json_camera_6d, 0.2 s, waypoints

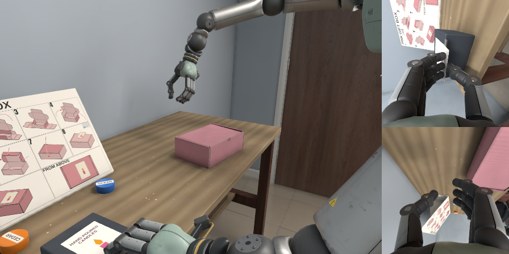R -58 -122 1101, -35 94 4, 84 33 -44, 30, tips 0 -24 145, 23 23 147, 0 23 146, -23 23 146. L -114 212 461, -83 17 53, 28 95 15, 0, tips 0 8 144, 23 -7 146, 0 -8 147, -23 -8 146. Base. Camera 423, 2 -95 -30
{"right": {"position": [-0.058, -0.122, 1.101], "rotation": [0.424, 0.117, 0.898, 0.836, 0.332, -0.437], "gripper": 0.030, "thumb": [0.000, -0.024, 0.145], "index": [0.023, 0.023, 0.147], "middle": [0.000, 0.023, 0.146], "ring": [-0.023, 0.023, 0.146]}, "left": {"position": [-0.114, 0.212, 0.461], "rotation": [0.480, -0.273, 0.834, 0.284, 0.947, 0.147], "gripper": 0.000, "thumb": [0.000, 0.008, 0.144], "index": [0.023, -0.007, 0.146], "middle": [0.000, -0.008, 0.147], "ring": [-0.023, -0.008, 0.146]}, "base": [0.000, 0.000, 0.000]}

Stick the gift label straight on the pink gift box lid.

{"right": {"position": [-0.058, -0.122, 1.101], "rotation": [0.424, 0.118, 0.898, 0.836, 0.332, -0.438], "gripper": 0.030, "thumb": [0.000, -0.024, 0.145], "index": [0.023, 0.023, 0.147], "middle": [0.000, 0.023, 0.147], "ring": [-0.023, 0.023, 0.147]}, "left": {"position": [-0.114, 0.212, 0.462], "rotation": [0.480, -0.274, 0.833, 0.285, 0.947, 0.147], "gripper": 0.000, "thumb": [0.000, -0.001, 0.140], "index": [0.023, -0.005, 0.145], "middle": [0.000, -0.002, 0.145], "ring": [-0.023, -0.005, 0.145]}, "base": [0.000, 0.000, 0.000]}
